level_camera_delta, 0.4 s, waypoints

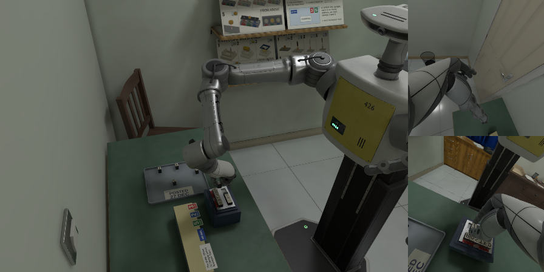R 60 806 771, -10 98 18, 97 6 22, 4, tips 16 35 134, 17 63 135, 7 49 68, -11 47 60. L 292 356 301, -75 66 3, -20 -27 94, 104, tips 9 10 133, 25 -112 135, 6 -113 135, -11 -113 131. Base. Camera 939, 0 61 80, 100 0 0

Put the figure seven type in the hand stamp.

R522506496500495499496t500515495i502485494m500500500r500500500 L500500500500500500500 B500500500
